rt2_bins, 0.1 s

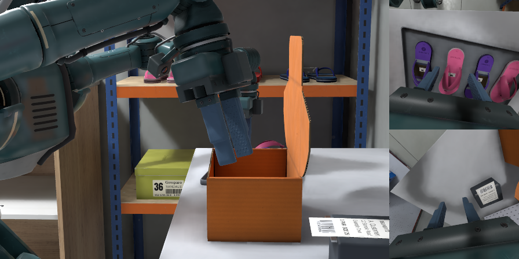R 476 -374 203, 28 -12 -95, 41 91 0, 40. L 499 319 72, -1 0 -100, 21 98 0, 68. Base. Camera 477 -1039 346, -7 98 -17, 100 7 -1

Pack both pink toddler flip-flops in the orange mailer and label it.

0 128 128 128 128 128 128 162 131 127 119 128 128 129 97 128 128 128
